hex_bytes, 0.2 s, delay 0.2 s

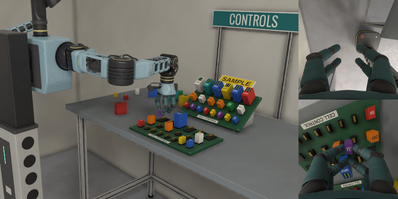R 81 445 1322, -2 100 3, -43 -3 90, 9, tips 18 -12 130, 19 13 130, -19 5 127, -19 -5 127. L -610 320 1833, 0 100 0, 77 0 -63, 34, tips 19 25 131, 19 -25 131, -19 -25 131, -19 25 131. Base. Camera 541, 1 28 96, 100 -2 0

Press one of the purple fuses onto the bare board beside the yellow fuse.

87F62189080A7F3722FFF8008008008008008008008008008008008008008047FF800800800B05800800800800800800800800800800800800800800800
